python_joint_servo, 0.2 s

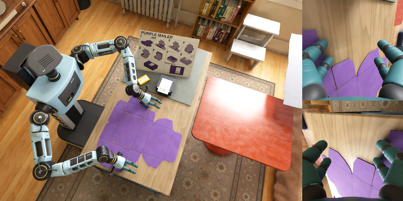R joints 62 61 -62 105 -130 66 46, 607 -292 830, 65 -1 -76, -76 1 -65, 84, tips 19 -51 131, 19 49 131, -19 48 131, -19 -51 131. L joints 102 36 -111 101 -126 66 73, 613 156 832, 65 11 -75, 76 -11 64, 86, tips 19 51 131, 19 -51 131, -19 -46 131, -19 51 131. Torso joints 543. Base. Camera 721 -404 2094, -10 42 -90, 94 33 5
right.servo_j([1.081, 1.063, -1.090, 1.830, -2.266, 1.148, 0.795])
right.gripper.move(0.084)
right.move_thumb(0.019, -0.051, 0.131)
right.move_index(0.019, 0.049, 0.131)
right.move_middle(-0.019, 0.048, 0.131)
right.move_ring(-0.019, -0.051, 0.131)
left.servo_j([1.784, 0.630, -1.944, 1.754, -2.192, 1.157, 1.266])
left.gripper.move(0.086)
left.move_thumb(0.019, 0.051, 0.131)
left.move_index(0.019, -0.051, 0.131)
left.move_middle(-0.019, -0.046, 0.131)
left.move_ring(-0.019, 0.051, 0.131)
torso.move(0.543)
base.move(0.000, 0.000, 0.000)

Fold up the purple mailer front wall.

right.servo_j([1.073, 1.164, -1.088, 1.979, -2.141, 1.261, 0.820])
right.gripper.move(0.094)
right.move_index(0.019, 0.060, 0.130)
right.move_middle(-0.019, 0.060, 0.129)
left.servo_j([1.813, 0.735, -1.932, 1.910, -2.055, 1.204, 1.266])
left.move_middle(-0.019, -0.065, 0.127)
torso.move(0.541)
